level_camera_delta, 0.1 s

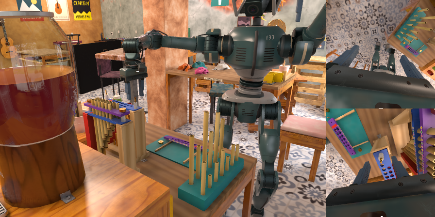R -128 301 1014, 0 100 0, -73 0 -68, 56. L 494 3 823, 0 100 0, -96 0 29, 110. Base. Camera 615, -1 34 94, 100 2 0

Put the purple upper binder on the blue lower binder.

R529483506498499503500 L500500500 B500500500
